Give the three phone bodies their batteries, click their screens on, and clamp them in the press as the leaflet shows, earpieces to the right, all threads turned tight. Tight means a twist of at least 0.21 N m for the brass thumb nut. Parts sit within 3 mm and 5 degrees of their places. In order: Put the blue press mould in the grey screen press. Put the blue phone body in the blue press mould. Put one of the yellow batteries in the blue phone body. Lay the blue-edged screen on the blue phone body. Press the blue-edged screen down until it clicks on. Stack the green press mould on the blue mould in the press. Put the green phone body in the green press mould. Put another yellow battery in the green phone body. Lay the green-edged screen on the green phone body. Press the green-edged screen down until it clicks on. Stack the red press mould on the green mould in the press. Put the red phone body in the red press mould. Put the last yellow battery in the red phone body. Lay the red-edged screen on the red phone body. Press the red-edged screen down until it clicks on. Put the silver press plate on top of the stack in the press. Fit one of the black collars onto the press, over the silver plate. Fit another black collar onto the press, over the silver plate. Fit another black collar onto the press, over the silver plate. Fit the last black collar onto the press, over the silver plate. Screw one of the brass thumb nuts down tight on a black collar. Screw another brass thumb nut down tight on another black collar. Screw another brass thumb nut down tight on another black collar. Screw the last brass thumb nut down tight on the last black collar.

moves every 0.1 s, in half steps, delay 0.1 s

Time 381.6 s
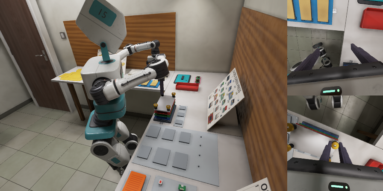C530 R522649511500600500511500599027e513572437 L516637566500600500599500487122e458588611

R501502496500608500500
R501502496500608500500
R499502496500608500500
R499502496500600500510e491478502
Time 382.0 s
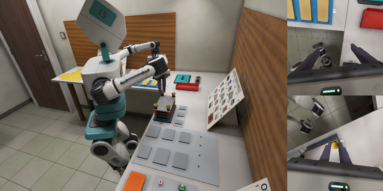C530 R522649512500600500586500552027e512568438 L516637566500600500599500487122e458588611

R499502496500562500506
R499502496500522500500
hold
R501500502
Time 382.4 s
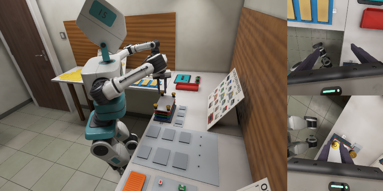C530 R522649511500600500600500506037e510566439 L516637566500600500599500487122e458588611

R504500517
R507500531
R499500522
R488500505
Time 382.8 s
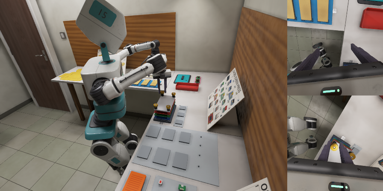C530 R523649514500600500600500506033e510567442 L516637566500600500599500487122e458588611

R488500483
R492500467
R492500459
R496500458
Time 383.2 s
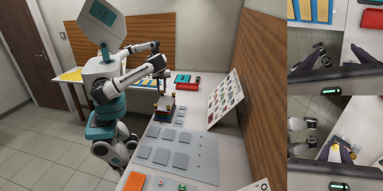C530 R521649512501600501600499506034e510565439 L516637566500600500599500487122e458588611

R500500473
R508500494
R513500515
R508500533
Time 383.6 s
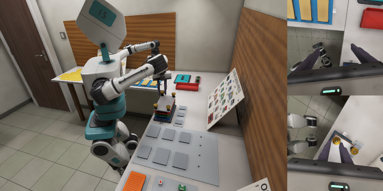C530 R522649507500600501600500506033e511565434 L516637566500600500599500487122e458588611

R503500540
R501500539
R496500524
R490500506
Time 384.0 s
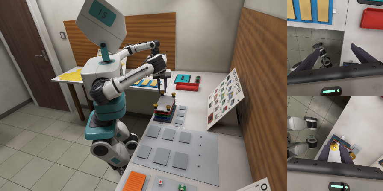C530 R522649513499600500600501506033e510567442 L516637566500600500599500487122e458588611

R488500483
R492500467
R494500459
R494500459
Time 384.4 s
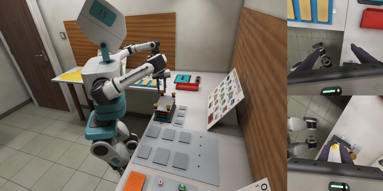C530 R521649512501600501600499506034e511566439 L516637566500600500599500487122e458588611

R502500474
R506500491
R511500515
R508500533
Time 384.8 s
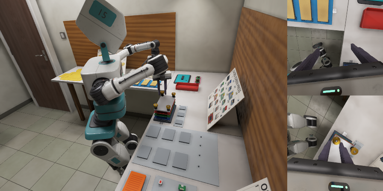C530 R522649507500600501600500506033e511565434 L516637566500600500599500487122e458588611

R503500540
R501500539
R496500524
R490500506
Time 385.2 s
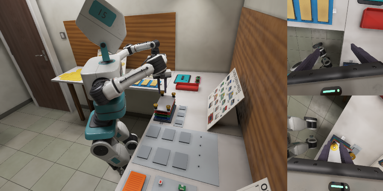C530 R522649514499600500600501506033e510567442 L516637566500600500599500487122e458588611

R488500483
R492500467e503482470
R494502459
R494500459
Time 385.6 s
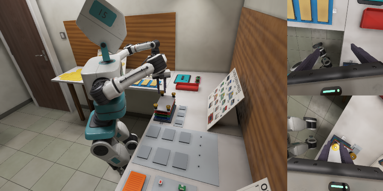C530 R522649512501600501600499506034e510565439 L516637566500600500599500487122e458588611

R502500474
R508500494
R511502515
R508502533
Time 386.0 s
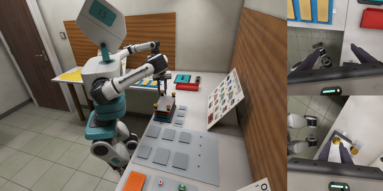C530 R522649507500600501600500506033e511565434 L516637566500600500599500487122e458588611

R504500540
R501500539
R496500526
R490500506
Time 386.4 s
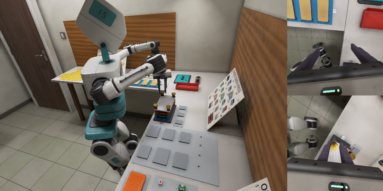C530 R522650514499600500600501506033e510567442 L516637566500600500599500487122e458588611

R488500483
R492498467
R494500459
R496500460
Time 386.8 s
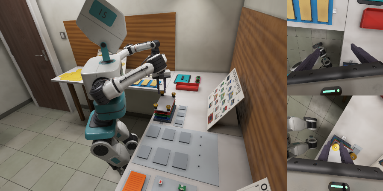C530 R521650513500600500600500506033e510566439 L516637566500600500599500487122e458588611

R500500473
R508500492
R511500515
R508500533
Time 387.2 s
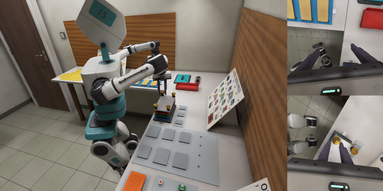C530 R522649507500600501600500506033e511565434 L516637566500600500599500487122e458588611

R503500540
R501500539
R496500526
R490500506
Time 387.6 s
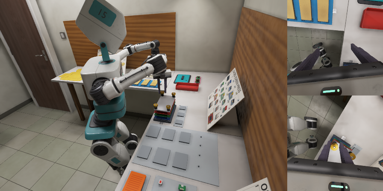C530 R522650514499600500600501506033e510567442 L516637566500600500599500487122e458588611

R490500483
R492500467
R494502459
R494502459
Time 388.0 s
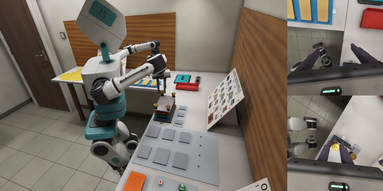C530 R521649512501600501600499506034e511566439 L516637566500600500599500487122e458588611

R502500474
R508500492
R511500515
R508502533
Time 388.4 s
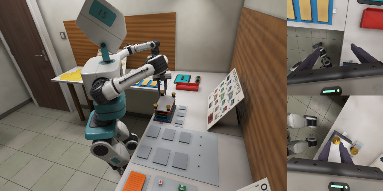C530 R522649507500600501600500506033e512565434 L516637566500600500599500487122e458588611

R502502542
R501500539
R496500524
R490500506e495490505
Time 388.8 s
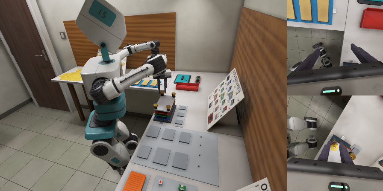C530 R522650513499600500600501506033e510568442 L516637566500600500599500487122e458588611

R487500485
R491498469
R494500476
R491500487
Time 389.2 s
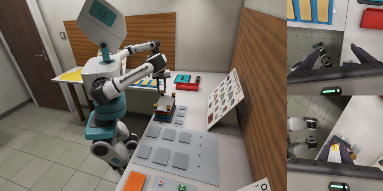C530 R521650512501600501600499506034e510566439 L516637566500600500599500487122e458588611

hold
hold
R492500484
R493500469
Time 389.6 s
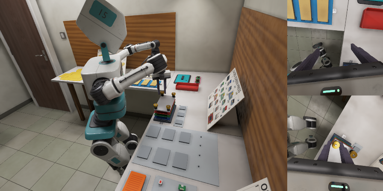C530 R521650511501600501600499506034e510565438 L516637566500600500599500487122e458588611

R502500476
R508500494
R511500515
R508500533
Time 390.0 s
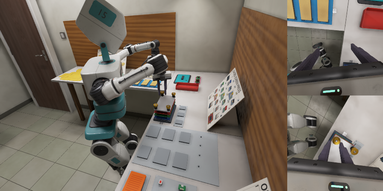C530 R522650507500600501600500506033e511565434 L516637566500600500599500487122e458588611

R503500540
R501500539
R496500524
R490500506
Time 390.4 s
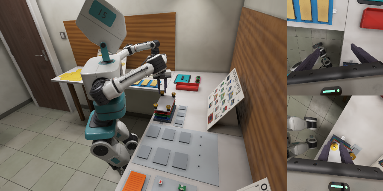C530 R522650513499600500600501506033e510567442 L516637566500600500599500487122e458588611

R488500483
R492500467
R494500459
R496500460
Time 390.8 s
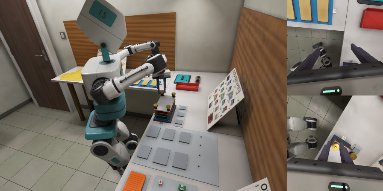C530 R521650513500600500600500506034e510566439 L516637566500600500599500487122e458588611

R500500473
R508500492
R511502515
R508502533
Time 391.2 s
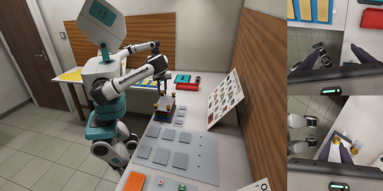C530 R522650507500600501600500506033e511565434 L516637566500600500599500487122e458588611

R504500542
R501500539
R496500524
R490500506
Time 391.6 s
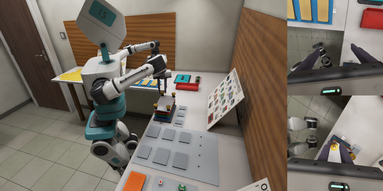C530 R522650513499600500600501506033e510568442 L516637566500600500599500487122e458588611

R488500483
R492500467
R494500459e505484464
R496500460
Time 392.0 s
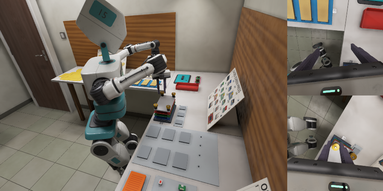C530 R521650513500600500600500506034e511566439 L516637566500600500599500487122e458588611

R500500473
R508500492
R511500515
R508500533
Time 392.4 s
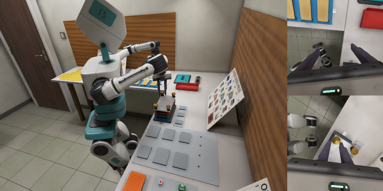C530 R522650507500600501600500506033e511565434 L516637566500600500599500487122e458588611

R502500542
R501500539
R496500526
R490500506
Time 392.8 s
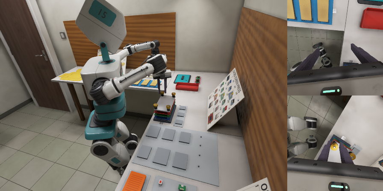C530 R522650514499600500600501506033e510567442 L516637566500600500599500487122e458588611

R488500483
R492500467
R494500459
R494500459
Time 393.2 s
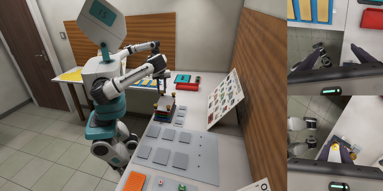C530 R521650513500600501600499506034e511566439 L516637566500600500599500487122e458588611

R500500473
R506500493
R512500517
R508502533
